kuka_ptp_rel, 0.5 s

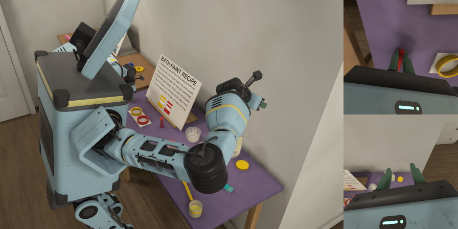R joints 133 66 -107 114 69 -53 -134, 560 -307 487, 80 16 -57, 21 -98 1, 50. L joints 32 52 -21 62 57 -78 159, 407 587 14, -1 0 -100, -19 -98 0, 13. Torso joints 499. Base. Camera -165 -948 1127, 39 69 -61, 87 -49 0

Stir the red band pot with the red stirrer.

R: PTP_REL {A1 0.08, A2 0.03, A3 0.04, A4 0.02, A5 0.04, A6 -0.04, A7 -0.03}
L: PTP_REL {A1 -5.39, A2 6.41, A3 3.36, A4 17.59, A5 5.61, A6 -4.23, A7 7.45}
L: GRIP(0.3)
